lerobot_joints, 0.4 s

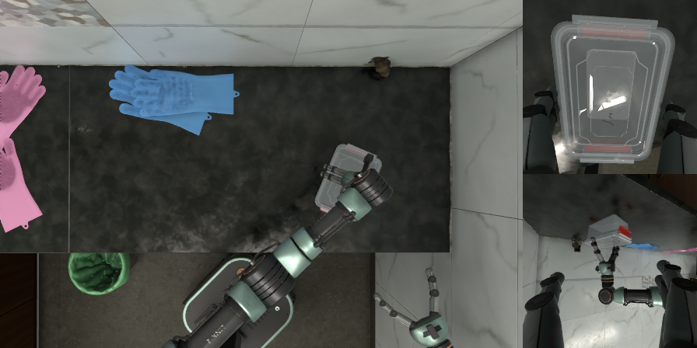R joints 25 8 96 68 -85 -148, 591 -76 215, 31 87 -39, -95 31 -7, 126, tips 0 -75 146, 12 74 147, -12 74 147. L joints 64 -4 30 -4 -91 116, 704 196 93, 6 3 -100, 38 -93 0, 126, tips 0 79 143, 12 -78 145, -12 -77 145. Torso joints 759. Camera 524 397 1198, 1 -1 -100, 71 -71 1
{"right_j1.pos": 24.5, "right_j2.pos": 7.5, "right_j3.pos": 96.2, "right_j4.pos": 68.1, "right_j5.pos": -85.4, "right_j6.pos": -148.2, "right_grip.pos": 100, "right_thumb_x.pos": 0.0, "right_thumb_y.pos": -74.9, "right_thumb_z.pos": 145.6, "right_index_x.pos": 11.5, "right_index_y.pos": 73.7, "right_index_z.pos": 146.7, "right_middle_x.pos": -11.5, "right_middle_y.pos": 73.7, "right_middle_z.pos": 146.7, "left_j1.pos": 64.0, "left_j2.pos": -4.4, "left_j3.pos": 30.3, "left_j4.pos": -3.6, "left_j5.pos": -91.0, "left_j6.pos": 115.8, "left_grip.pos": 100, "left_thumb_x.pos": 0.0, "left_thumb_y.pos": 79.4, "left_thumb_z.pos": 142.9, "left_index_x.pos": 11.5, "left_index_y.pos": -77.6, "left_index_z.pos": 144.8, "left_middle_x.pos": -11.5, "left_middle_y.pos": -77.4, "left_middle_z.pos": 144.7, "t1.pos": 759.0}

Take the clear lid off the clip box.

{"right_j1.pos": 24.5, "right_j2.pos": 7.5, "right_j3.pos": 96.4, "right_j4.pos": 68.0, "right_j5.pos": -85.5, "right_j6.pos": -148.1, "right_grip.pos": 100, "right_thumb_x.pos": 0.0, "right_thumb_y.pos": -74.9, "right_thumb_z.pos": 145.6, "right_index_x.pos": 11.5, "right_index_y.pos": 73.6, "right_index_z.pos": 146.8, "right_middle_x.pos": -11.5, "right_middle_y.pos": 73.6, "right_middle_z.pos": 146.8, "left_j1.pos": 56.9, "left_j2.pos": -3.8, "left_j3.pos": 51.5, "left_j4.pos": 0.0, "left_j5.pos": -100.8, "left_j6.pos": 108.5, "left_grip.pos": 97, "left_thumb_x.pos": 0.0, "left_thumb_y.pos": 51.4, "left_thumb_z.pos": 151.1, "left_index_x.pos": 11.5, "left_index_y.pos": -57.3, "left_index_z.pos": 151.3, "left_middle_x.pos": -11.5, "left_middle_y.pos": -53.8, "left_middle_z.pos": 152.2, "t1.pos": 759.0}
